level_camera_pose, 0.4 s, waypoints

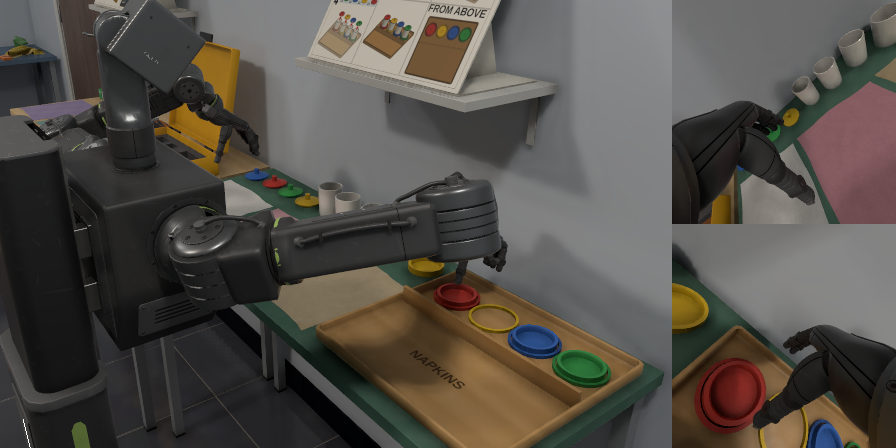R 264 578 1067, 0 100 0, 81 0 58, 81, tips 13 -11 103, 20 89 104, 5 90 106, -8 34 55, -18 32 50. L -231 463 1426, 0 100 0, -81 0 -58, 81, tips 13 10 103, 18 -89 104, 3 -90 105, -11 -90 102, -24 -88 86. Base. Camera 645, 0 41 91, 100 0 0
R566644517500600500581500558081t500500500i500500500m500500500r500500500l500500500 L442616606500600500419500442081t500500500i500500500m500500500r500500500l500500500 B500500500

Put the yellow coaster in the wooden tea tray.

R547647551500600500581500558081
